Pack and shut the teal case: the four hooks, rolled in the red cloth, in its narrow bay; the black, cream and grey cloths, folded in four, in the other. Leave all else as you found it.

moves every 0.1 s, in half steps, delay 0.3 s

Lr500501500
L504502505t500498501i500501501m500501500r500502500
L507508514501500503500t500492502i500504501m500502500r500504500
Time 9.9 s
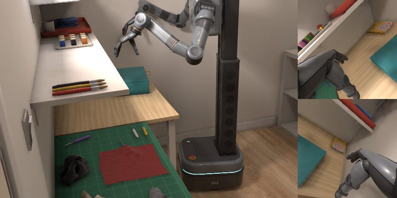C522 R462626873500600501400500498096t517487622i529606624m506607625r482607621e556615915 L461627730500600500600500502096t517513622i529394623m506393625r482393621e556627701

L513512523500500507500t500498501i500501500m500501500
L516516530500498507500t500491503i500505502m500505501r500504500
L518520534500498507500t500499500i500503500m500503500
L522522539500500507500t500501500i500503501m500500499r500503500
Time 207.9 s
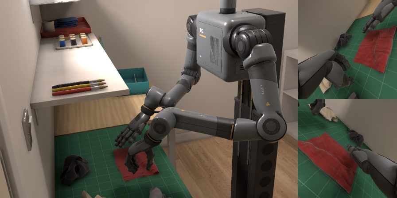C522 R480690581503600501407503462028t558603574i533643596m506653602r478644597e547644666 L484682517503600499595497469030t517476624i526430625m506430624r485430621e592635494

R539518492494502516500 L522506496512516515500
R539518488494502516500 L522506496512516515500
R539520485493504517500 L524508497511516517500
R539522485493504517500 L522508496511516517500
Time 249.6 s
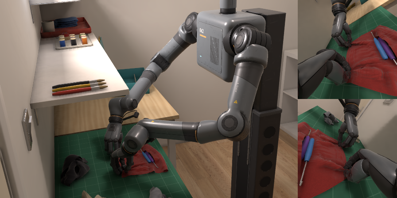C522 R452699574497599488475488404000t517543621i524556624m506555623r487551621e509625670 L464702541500600499571499430000t518457619i524443623m506440623r486440621e562634498

L495502504m500503499r500502500
Lt501491497i499507498
hold
Lr500501500
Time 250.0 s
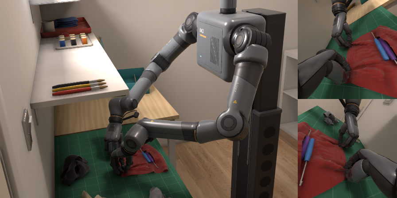C522 R452699574497599488475488404000t517543621i524556624m506555623r487551621e509625670 L464702542500600499571499430000t518457620i524443623m506443623r487443621e562634498

Lt501490497i499508498m500502500r500501500
hold
Lr500501500
Lt502489496i499508497m500503499r500502500
Li499509497r500502500
hold
Lr500501500
Lt502488495m500504499r500501500
R497498501502500501500 L497500501
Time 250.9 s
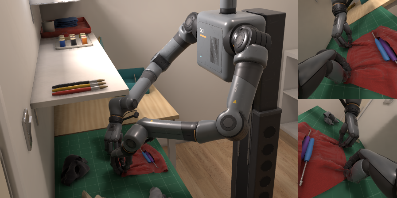C522 R452699574497599488475488404000t517543621i524556624m506555623r487551621e509625670 L463702542500600500571499430000t517457621i524445624m506444623r487447621e562634498

R496492499504500501500 L496494499
R495486497506500499500 L494488498502500501500i499509496
R496482495504500498500 L492484497
R495484497504500498500 L491484496
R492486497504500501500 L489486495
R491488496504500501500 L484490494
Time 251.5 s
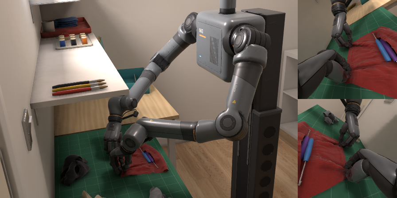C522 R451698574498600490475490404000t517543621i524556624m506555623r487551621e508625670 L463700542500600500571500430000t517457621i524445624m506445624r487448621e561634498

R491490496504500498500 L478490493
R488490497504500498500 L476490493
R488490497503500499500 L478492493
R492494497503500499500 L480492494
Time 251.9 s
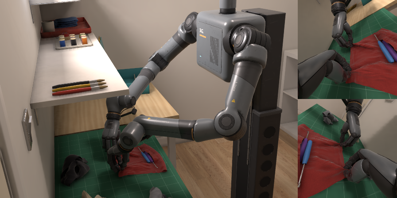C522 R450695573498600494474493404000t517543621i524556624m506555623r487551621e506624669 L460697541500600500571500430000t517456621i524445624m506445624r487448621e559632498

R492496497 L486496496
L492498497
hold
hold
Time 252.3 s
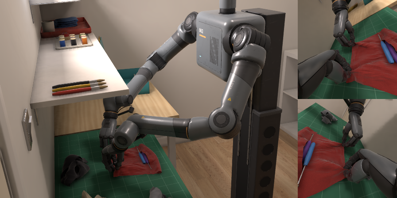C522 R448693573499600496474496403000t517543621i524556624m506555623r487551621e504623668 L455696539500600500571500430000t517456621i524445624m506445624r487448621e555631498

hold
R503490502 L506490502499500502500
R506480502499500504500 L511480502498500503500
R511472502498500506500 L517472504498500506500
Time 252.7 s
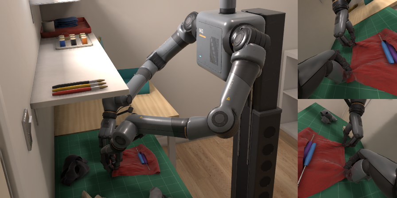C522 R447693573499600496474496403000t517543621i524556624m506555623r487551621e504623667 L454695539500600500571500430000t517456621i524445624m506445624r487448621e554630498

R517468504498500506500 L523468506498500506500
R518468505498500506500 L526468505498500506500
R518472505498500506500 L524470507498500506500
R520474506498500506500 L524474507498500506500
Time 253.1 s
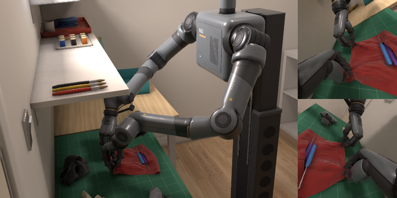C522 R448689573497600496474495403000t517543621i524556624m506555623r487551621e505622670 L456691539497600499571501430000t517456621i524445624m506445624r487448621e558631497

R523476506498500506500 L526476508498500506500
R527478506498500506500 L529478507498500506500
R532480507499500504500 L530480508499502504500
R532484509499500504500 L532482509499500504500
